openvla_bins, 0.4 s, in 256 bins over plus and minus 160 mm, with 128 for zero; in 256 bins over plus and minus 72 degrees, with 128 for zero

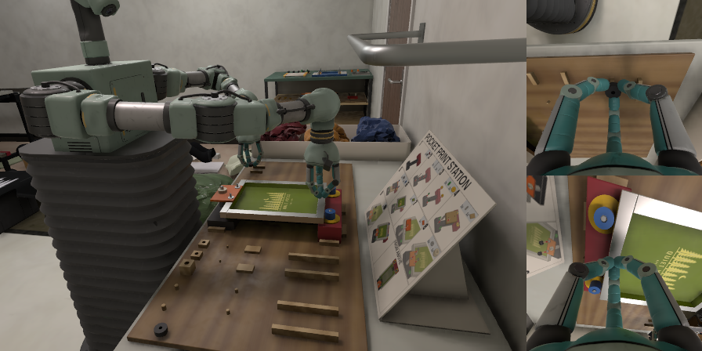R 161 47 921, 6 92 39, -87 -14 48, 0, tips 0 -8 147, 7 3 147, -6 3 147. L -53 -51 1326, 5 92 38, -28 -36 89, 18, tips 0 14 146, 15 -8 146, -17 -10 146. Base. Camera 521, -6 -92 -39

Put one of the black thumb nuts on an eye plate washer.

128 128 128 128 128 128 0 128 128 128 128 128 128 128 128 128 121 129 49 129 145 135 5 128 128 128 128 128 128 128 128 128 128 128 128
